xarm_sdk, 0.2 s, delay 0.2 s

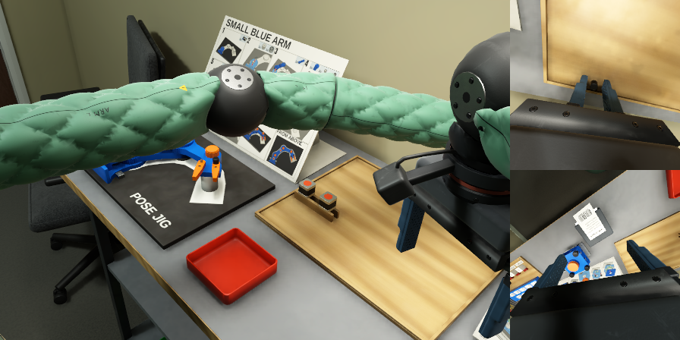R 526 -332 299, 0 0 -100, 32 95 0, 110. L 984 -226 22, 1 0 -100, 0 100 0, 28. Base. Camera 160 -435 663, 56 59 -58, 73 -68 1
right.set_servo_cartesian([525.7, -331.8, 298.7, -179.9, 0.0, 161.6])
right.set_gripper_position(850)
left.set_servo_cartesian([984.4, -226.3, 22.0, -180.0, 0.3, -179.9])
left.set_gripper_position(216)
base.move(0.0, 0.0, 0.0)

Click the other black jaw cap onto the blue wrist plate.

right.set_servo_cartesian([525.6, -331.5, 298.9, -179.9, 0.0, 161.6])
left.set_servo_cartesian([984.9, -226.1, 21.9, -180.0, 0.3, -179.9])
left.set_gripper_position(0)
